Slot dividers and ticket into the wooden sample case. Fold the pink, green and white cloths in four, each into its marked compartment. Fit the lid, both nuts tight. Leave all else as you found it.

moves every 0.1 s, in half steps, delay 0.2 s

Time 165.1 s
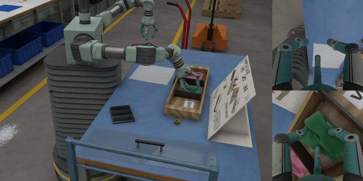C529 R582699614551585485416553511063t500460646i535520647m467519646e512630568 L523665735500600500596500528055t500536646i530483646m469482647e483620790

R503500505500504500500m487508501
R503500505500504500500t500496500i504502500m485509501
R503500505500504500500i503502500m485508501
R503500505502504500500t500496500i504502500m483509501
R503500505502504500500m483509500
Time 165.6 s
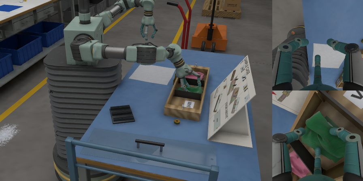C529 R583698615551585484416553513071t500456646i538522647m463522646e512630569 L523665735500600500596500528055t500536646i530483646m469482647e483620790

R501502506t500496500i504502500m483510500
R501502506500504500500m484509499
R501502506t500496500i504502500m484510499
R504502507i503502500m484510499
R504502507500502500500t500496500i504503500m484511499
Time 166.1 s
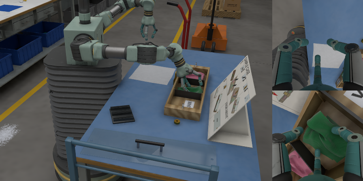C529 R584698615550585484417553516083t500451646i542524647m456525646e513630570 L523665735500600500596500528055t500536646i530483646m469482647e483620790

R504502507500502500500i503502500
hold
hold
Rm488508499
hold
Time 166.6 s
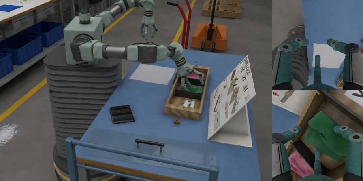C529 R585697616550585484417553518094t500446646i547527647m451528646e513630571 L523665735500600500596500528055t500536646i530483646m469482647e483620790

Rm490507499
Rm491507500
Rm492506500
hold
Rm493506500
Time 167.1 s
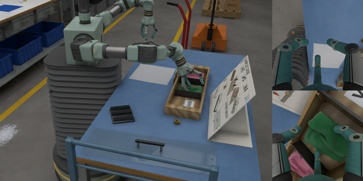C529 R585697616550585484417553518095t500446646i547527647m449529647e513630572 L523665735500600500596500528055t500536646i530483646m469482647e483620790

Rt500501500i499499500m495504500 L500498498t500501500i502499500m499499500
R498500500m502500500 L504506489
R498492500m504499500 L509516476496502501500
R498472500m504499500 L518536451494504501500t500501500
R498446498498502498500t500503500i497499500m506497500 L527554428490506502500
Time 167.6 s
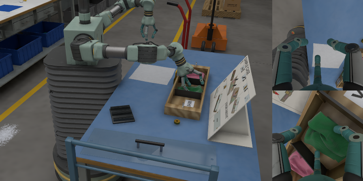C529 R585697617550585484417552518094t500447646i546527647m449528647e513630572 L523665734500600500596500528057t500536647i532482646m469482647e483620790

R485422507502506502500t500511500i490495500m510494500 L534570411486508503500
R467410518506510507500t500512500i490494500m510494500 L539578399484508503500
R439414538512518516500t500512500i490494500m510494500 L543582396484508503500
R412428554517524523500t500501500i498498500m503499500 L542582394484508503500
R388460570524530527500t500511498i485491496m515492497 L540582401484508503500
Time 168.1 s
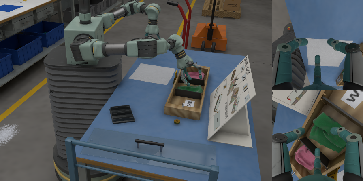C529 R582685618548586483416551522073t500457647i538522647m460523647e513623572 L530678718497600492597505523058t500537647i532481646m468482647e494625784

R376488577529534528500t500503500i496498500m505498500 L535582408486508503500
R370518580533536528500t500512497i486492496m514492496 L528576430490506502500
R368536580535536527500t500498501i503502501m498501501 L518568451492504500500
R368548580535536527500 L509556476
R368550580537536527500 L502542489
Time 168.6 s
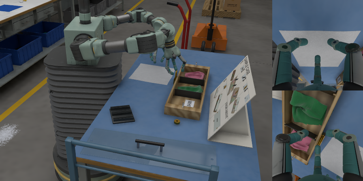C529 R559681634528596492417529548047t500467645i526515645m473516645e512617575 L538695700493598484598510517058t500537647i532481646m468482647e508637772

R370552580535534527500 L499528496
R375554575534534525500 L498516498
R397556562529528520500 L498508498
R422558546522522516500
R453554527514514509500 Li500500501
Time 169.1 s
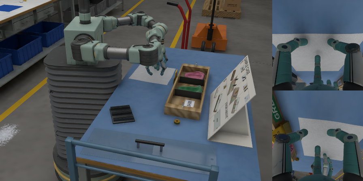C529 R532692651511599511429500571057t500463647i531518646m468518647e515632575 L539703697494598482598509517058t500537646i532481646m468482647e509643770

R476548513
R493536504
R498524498
L498504498
hold
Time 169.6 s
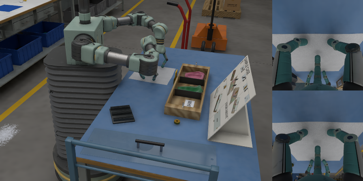C529 R524702656507598518436490576057t500463647i531518646m468518647e515646575 L539703697494598482598509517058t500537646i532481646m468482647e509643770

Li500501502
Ri501500501 Lt500501501
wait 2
R499506496t500504500i497498500m504497500 L498504500t500494500i495503500m504503500
R497510497i496498500
R497510495t500504500 L498504502t500494500m504503500
Rt500504500i497497500m504498500 L498504502t500494500i496504500m505502500
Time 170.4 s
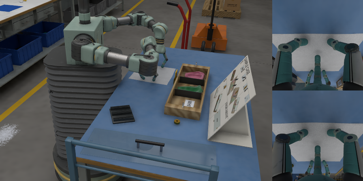C529 R524703656507598518436490576055t500464646i531518646m470517647e515647575 L539703698494598482598509517054t500535647i531482647m470483647e509642769

R497510495t500504500i497497500m504498500 L499504504t500494500i496504500m505502500
R497510495t500504500m504498500 Lt500494500i496504500m505502500
R496510493t500504501i498497501m504498500 L499504504t500494500i496503500m504503500
R494510493t500504501i498497501m504498500 Lt500494500i496503500m504503500
R494510493t500504501i498497501m504498500 L497504505t500494500i496503500m504503500
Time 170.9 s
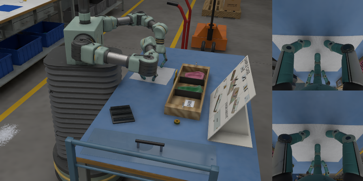C529 R524703655507598518436491576045t500469646i526517646m475514647e515647575 L539703698494598482598509517038t500526647i524485646m477486647e509643770

Rt500504500i498496500m504498500 L497504505t500494500m504503500
R494510493t500505500i497496500m504498500 Lt500495500i497503500m505502500
Rt500505500i497496500m504498500 L497504505t500495500i497503500m505502500
R492510493m504497500 Lt500495500i497503500m505502500
Rt500504501i498496501m504497500 L497504505t500495500i497503501m505503500
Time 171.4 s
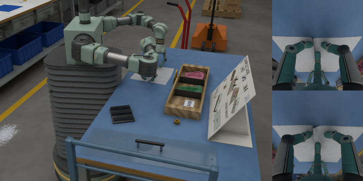C529 R524703654508598518436491576033t500476646i521515646m481511647e515647574 L540703699495598482598509517024t500518647i518489646m482490647e508643771

R492510493t500503501i498496501m504497500 Lt500495500i497502501m505503500
Rt500503501m505498500 L497502505t500495500i497503501m505503500
R494510493t500504500i498496500m505498500 L499504504t500495500i497503500m505503499
Rt500504501i498496501m505498500 Lt500496500i497503500m505503499
R494510493t500504501i498496501m505497500 L500504502t500496500i497503500m505503500
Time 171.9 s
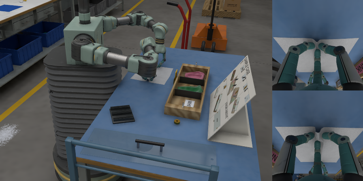C529 R523703653508598518436491576019t500483646i516512646m487508647e514647573 L540703700494598482598509517008t500509646i512492646m490494647e508643771

Rt500503501i498496501m505497500 L499502504t500496500i497503500
R495510495t500504501i497496501m505497500 Lt500495500i497503500m505503500
Rt500504500i497496500m505497499 L498504502t500494500i496504500m506504499
Rt500504500i497496500m505497499 Lt500499500i500502500m507504499
Rt500504500i497496500m505497499 Lt500487492i485511490m517511488
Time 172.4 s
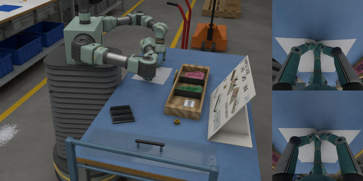C529 R523703653507598518436491576006t500490646i511509646m493504647e514647572 L540703700494598482598509517003t500506648i510492647m492495648e508643772

Rm505497499 Lt500475483i471519477m531519474
R498508498t500504500i497496500m506497499 L498504500t500467475i462523464m538523459
R498502498t500505500i501498500 L498496500
R498494498 L498488500i463523465
R498484498t500506499 L498476500
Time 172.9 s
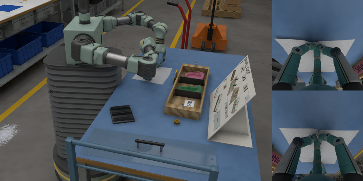C529 R523703653507598519436490576002t500493647i509508647m494502649e514647572 L540703700494598481598509517000t500504647i509493647m495496648e508643772

R498472498t500507496i492493496m513493493 L498466500t500470478i466522468m535522464
R498462498t500518488i477485484m527484479 L496458501t500476484i471519477m530518474
R498458498t500524483i470481477m533480471 L496458499t500481489i478515485m523515482
R498468498t500519489i477485484m527484479 L496468499t500483491i480513487m521513485
Rt500516491i480487487m525486482 Lm521513484
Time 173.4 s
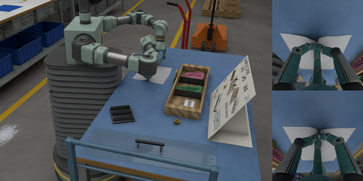C529 R523699653507598518436490576000t500495647i510507647m494503649e514645572 L540698701494598482598509517000t500504647i509493647m495496648e508640772

Lt500483490
hold
hold
R501488496 L503488497
R507474492 L511476495
R520452487 L525456490
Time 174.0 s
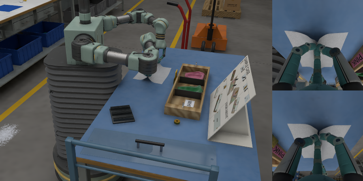C529 R523696653507598518436490576000t500495647i510507647m494503649e514642572 L540696701494598482598509517000t500504647i509493647m495496648e507638772

R533436482 L536438486
R544424478 L547426481
R554420476 L555420480
R559422473 L562424476
R563432472t500518489i478486485m527485480 L564434476
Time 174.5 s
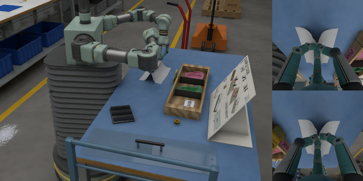C529 R529686650507598518436490576000t500495647i510507647m494503649e513634570 L547685698494598482598509517000t500504647i509493647m494496648e511631766

R556458475t500521487i474484481m530483476 L557458479t500482489i478515485m523515482
R541488483t500523484i471482477m533481471 L542486485t500479486i475517481m527517478
R507518494t500526481i468480473m536479466 L507518496t500476484i471519477m530518474
R473540508t500528479i466478469m539478461 L474538510t500473481i468520473m533520469
R441548519t500530477i463477465m541477457 L441548521t500471478i466522469m535522465
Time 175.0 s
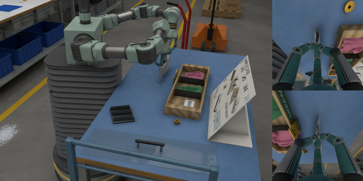C529 R540676646507598519436490576000t500495647i510508647m494503649e512628569 L558676694493598482598510517000t500504647i509493647m494496648e515626758

R422548527 L421548530t500468475i463524464m538523460
R410546530 L411546532
R406546531 L407546533
R406548531 L409546532
R408548530 L409548532
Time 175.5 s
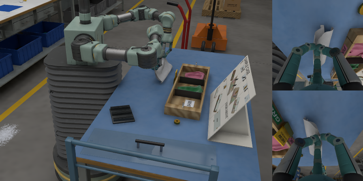C529 R530685649507598518436490576000t500496646i510508647m495503649e513634570 L548685698494598482598509517000t500504647i509493647m495496648e511632766

R408550530 L409548532
R408550528 L409548532
R410548528 L410548530e455524545
R414544527 L416544529
R429534522 L429536524
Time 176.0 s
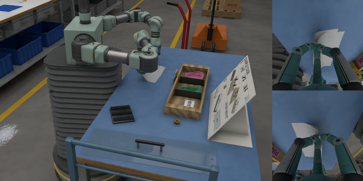C529 R512695656507598518436491576000t500496646i510508647m495503649e515642576 L530695705494598482598509517000t500504647i509493647m495496648e502639778

R448526516 L448524516t500469476i464523465m537523461
R469514507t500519486i473482477m530483472 L467514509t500480484i473518476m527517474
Rt500498496i493494493m506497490e501502506 Lt500502496i494506493m505504492
Rt500484500i509503499m487508497 Lt500518499i510497499m487494498
Rt500480501i512505500m484510498 Lt500519500i513494500m484491499
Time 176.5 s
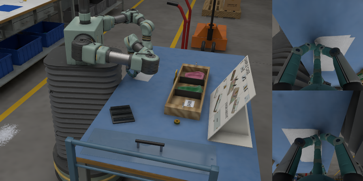C529 R500702660507598518436491576000t500496646i510508647m495503649e517648583 L518702709494598482598509517000t500504647i509493647m495496648e495642785

Rt500479502i514506502m483511500 Lt500520501i515493502m483489501
Rt500491501i508504502m491506501 Lt500508501i508496502m491494502
Rt500499500i502501501m497502501 Lt500501501i502499501m497498501
Rm501500501 Lm501500500
hold
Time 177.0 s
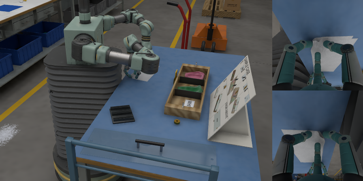C529 R499702660507598518436490576035t500473647i521512647m478512646e518648584 L517702710494598482598509517035t500526646i521488646m478488646e494642785

Rm501499500
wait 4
R498500500
hold
hold
hold
R500486498t500496500i503502500m497502500 L498486498t500504500i503498500m497499501
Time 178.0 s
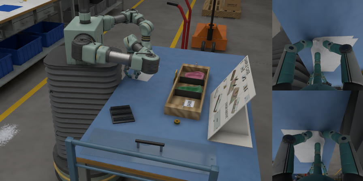C529 R499702661507598518436490576033t500476647i521512647m479512647e518648584 L517702710494598482598509517032t500524647i521488647m479487646e494642785

R500472498500498500500t500488500i511506500m489506500 L498472500t500512500i511494500m490494501
R503456503500488500500t500488500i511506500m489506500 L501448506502500500500t500512500i511493500m489494501
R507450513500472500500 L503428516506500499500t500501500i502499500m498499500
R516458525500450500500 L508412535510500498500t500502499i503498499m497499499
R522474536498428500500 L510402553513500495500
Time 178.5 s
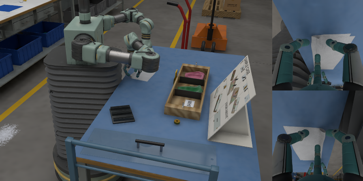C529 R499698661506598518433490574053t500465647i530517647m470517647e518646584 L517698710494598482598509517053t500535647i530483647m471483647e494640785

R530488545500414500500 L512398571515500495500i502499500
R531496548500404500500 L513396579517500494500t500502500
R534498550500400500500 L513400579517500494500
R532500552500398498500 L514406573517500494500
R534500552500400498500 L511424559516500497500
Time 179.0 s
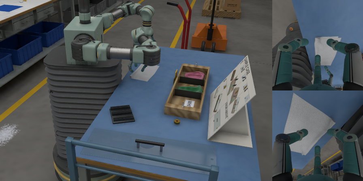C529 R505694669495598518405490529058t500463647i532518647m468518647e519638589 L520678723497600492598504518055t500535646i531482647m469483646e489629789

R534500552500400498500 L508442543512500497500
R531504548500404498500 L503466524
R528508545502412498500
R519520533502432500500
R513532522502454500500
